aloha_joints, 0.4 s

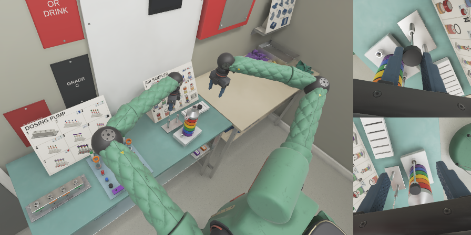R joints 137 66 -122 115 -70 93 133, 645 -408 327, 0 0 -100, -100 -2 0, 70. L joints 102 10 -95 86 102 -87 121, 770 -184 213, 0 0 -100, 71 -70 0, 28. Torso joints 630. Base. Camera 130 460 1152, 44 -49 -75, -64 -76 12
[1.785, 0.166, -1.663, 1.499, 1.775, -1.524, 2.113, 0.25, 2.396, 1.156, -2.130, 2.008, -1.216, 1.631, 2.325, 0.64, 0.630, 0.000, 0.000, 0.000]

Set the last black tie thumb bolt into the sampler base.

[1.830, 0.165, -1.641, 1.483, 1.816, -1.560, 2.102, 0.17, 2.396, 1.156, -2.129, 2.009, -1.216, 1.631, 2.325, 0.64, 0.630, 0.000, 0.000, 0.000]
